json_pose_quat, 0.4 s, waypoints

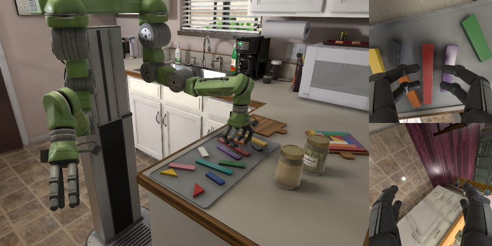R 468 -463 1090, 51 -35 -79, 72 -32 61, 126, tips 18 -74 147, 18 74 147, -18 74 147, -18 -74 147. L 545 214 999, 1 0 -100, -22 -97 0, 38, tips 18 27 131, 18 -27 131, -18 -27 131, -18 27 131. Base. Camera 1008 -638 1517, -61 68 -41, 75 66 0
{"right": {"position": [0.468, -0.463, 1.090], "rotation": [0.299, 0.801, 0.501, 0.132], "gripper": 0.126, "thumb": [0.018, -0.074, 0.147], "index": [0.018, 0.074, 0.147], "middle": [-0.018, 0.074, 0.147], "ring": [-0.018, -0.074, 0.147]}, "left": {"position": [0.545, 0.214, 0.999], "rotation": [0.001, -0.994, 0.113, -0.007], "gripper": 0.038, "thumb": [0.018, 0.027, 0.131], "index": [0.018, -0.027, 0.131], "middle": [-0.018, -0.027, 0.131], "ring": [-0.018, 0.027, 0.131]}, "base": [0.000, 0.000, 0.000]}

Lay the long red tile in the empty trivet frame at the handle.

{"right": {"position": [0.467, -0.463, 1.090], "rotation": [0.298, 0.802, 0.501, 0.132]}, "left": {"position": [0.519, 0.226, 0.997], "rotation": [-0.001, -0.994, 0.108, -0.001]}}
